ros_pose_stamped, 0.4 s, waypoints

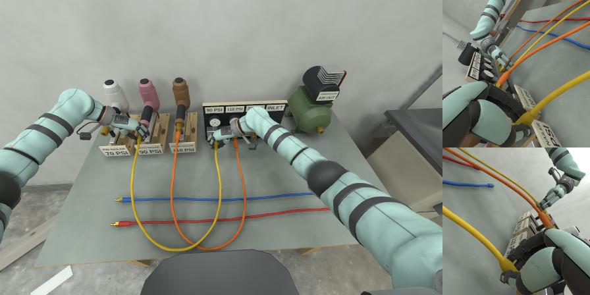R 552 -9 74, 15 25 -96, -1 97 25, 9, tips 14 29 104, 21 51 106, 5 51 104. L 550 272 140, 13 -7 -99, -6 100 -7, 9, tips 13 -29 104, 20 -50 105, 6 -51 105. Base. Head -3 49. Camera 88 -3 643, 62 -4 -78, -5 -100 0
right_pose: {position: {x: 0.5521, y: -0.0091, z: 0.0741}, orientation: {x: 0.006, y: 0.989, z: 0.125, w: 0.075}}
right_gripper: {position: 0.0091}
right_thumb: {thumb_x: 0.0144, thumb_y: 0.0289, thumb_z: 0.1038}
right_index: {index_x: 0.0206, index_y: 0.0506, index_z: 0.1056}
right_middle: {middle_x: 0.0050, middle_y: 0.0507, middle_z: 0.1045}
left_pose: {position: {x: 0.5501, y: 0.2721, z: 0.1398}, orientation: {x: -0.032, y: 0.997, z: -0.036, w: 0.064}}
left_gripper: {position: 0.0094}
left_thumb: {thumb_x: 0.0128, thumb_y: -0.0285, thumb_z: 0.1039}
left_index: {index_x: 0.0202, index_y: -0.0499, index_z: 0.1051}
left_middle: {middle_x: 0.0060, middle_y: -0.0510, middle_z: 0.1051}
base: {forward: 0.0000, left: 0.0000, turn_left: 0.000}
head: {pan: -0.053, tilt: 0.855}

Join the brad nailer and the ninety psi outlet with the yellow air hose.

right_pose: {position: {x: 0.5615, y: -0.0111, z: 0.0747}, orientation: {x: -0.002, y: 0.997, z: -0.023, w: 0.076}}
right_gripper: {position: 0.0000}
right_thumb: {thumb_x: 0.0199, thumb_y: 0.0702, thumb_z: 0.0752}
right_index: {index_x: 0.0151, index_y: 0.0263, index_z: 0.0935}
right_middle: {middle_x: 0.0038, middle_y: 0.0276, middle_z: 0.0906}
left_pose: {position: {x: 0.5590, y: 0.2730, z: 0.1401}, orientation: {x: -0.023, y: 0.991, z: 0.114, w: 0.068}}
left_gripper: {position: 0.0003}
left_thumb: {thumb_x: 0.0204, thumb_y: -0.0704, thumb_z: 0.0751}
left_index: {index_x: 0.0155, index_y: -0.0262, index_z: 0.0924}
left_middle: {middle_x: 0.0037, middle_y: -0.0287, middle_z: 0.0920}
base: {forward: -0.0001, left: 0.0000, turn_left: 0.000}
head: {pan: -0.051, tilt: 0.854}
